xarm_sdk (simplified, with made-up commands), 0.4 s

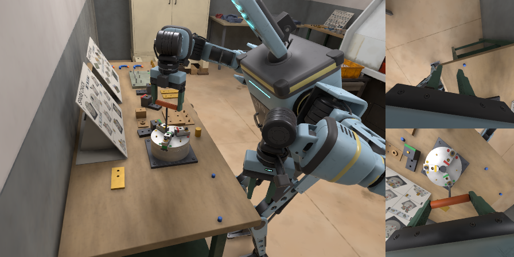R 546 31 258, 1 0 -100, -75 66 -1, 89. L 383 428 182, 0 0 -100, 87 -49 0, 36. Base. Camera 714 813 661, -28 -80 -53, -96 28 8
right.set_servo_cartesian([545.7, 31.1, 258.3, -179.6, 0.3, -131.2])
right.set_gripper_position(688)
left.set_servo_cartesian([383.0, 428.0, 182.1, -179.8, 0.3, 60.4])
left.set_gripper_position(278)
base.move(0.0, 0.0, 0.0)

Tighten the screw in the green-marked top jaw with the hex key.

right.set_servo_cartesian([547.0, 31.7, 237.9, -179.6, 0.3, -129.4])
right.set_gripper_position(611)
